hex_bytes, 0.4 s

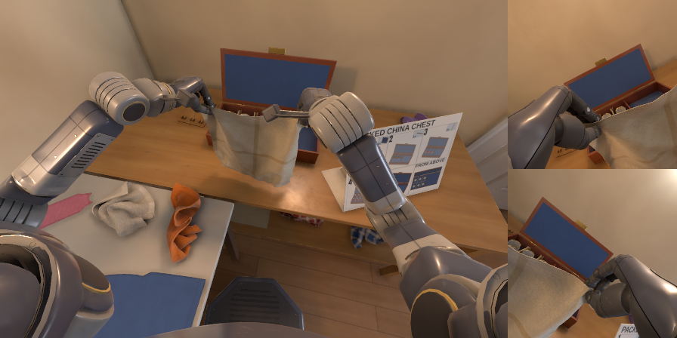R 128 350 403, 1 93 36, 12 -36 92, 0, tips 16 48 121, 25 53 125, 5 50 123, -10 43 56, -22 41 51. L -123 352 454, 33 90 28, -23 37 -90, 0, tips 15 -41 124, 26 -47 125, 6 -45 125, -10 -43 56, -22 -42 51. Base. Head 3 55. Camera 1480, 0 82 58, 100 0 0

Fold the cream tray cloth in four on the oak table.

7F97C281C83C5C084BFEB8008008008008008008008008008008008008008008007E483D81D81288C7C7FEB800800800800800800800800800800800800800800800800800800800800
